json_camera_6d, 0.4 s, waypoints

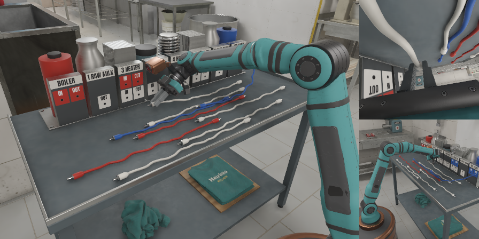R -104 -73 1124, -65 76 -9, 59 42 -69, 16. Camera 568, 2 -86 -51
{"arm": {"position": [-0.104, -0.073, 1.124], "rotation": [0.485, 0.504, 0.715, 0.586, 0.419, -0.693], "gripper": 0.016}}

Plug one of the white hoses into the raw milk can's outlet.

{"arm": {"position": [-0.191, -0.014, 0.990], "rotation": [0.572, 0.606, 0.553, 0.277, 0.492, -0.825], "gripper": 0.000}}
